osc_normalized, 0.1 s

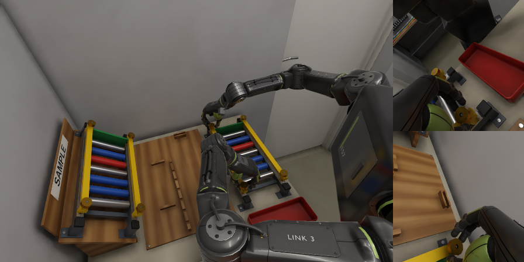R 531 -294 99, 0 0 -100, 98 -19 0, 27, tips 15 25 124, 25 68 126, 6 67 125, -10 43 56, -22 42 51. L 340 -21 98, 1 1 -100, 94 35 1, 28, tips 15 -26 124, 25 -70 126, 6 -68 125, -10 -43 56, -22 -42 51. Base. Camera 329 420 782, 26 -67 -70, -95 -31 -6

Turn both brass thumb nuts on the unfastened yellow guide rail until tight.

[0.000, -0.002, 0.002, -0.003, 0.003, 0.269, 0.42, 0.000, 0.000, 0.000, 0.000, 0.000, 0.000, 0.000, 0.000, 0.000, 0.000, 0.000, 0.000, 0.000, 0.000, 0.000, 0.001, 0.003, -0.002, 0.006, -0.002, 0.286, 0.41, 0.000, 0.000, 0.000, -0.006, 0.006, -0.006, 0.000, 0.000, 0.000, 0.000, 0.000, 0.000, 0.000, 0.001, 0.007, 0.000, 0.000, 0.000]
